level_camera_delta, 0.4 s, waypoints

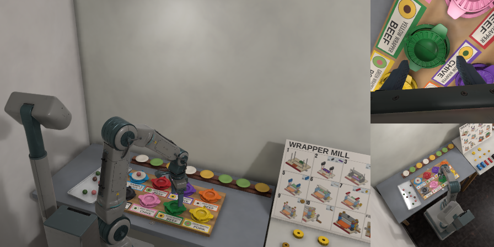R -3 998 1186, 0 100 0, -35 0 94, 81. Base. Camera 1071, 2 46 89, 100 -3 0

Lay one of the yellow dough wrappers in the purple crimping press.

R584484635 B500500500
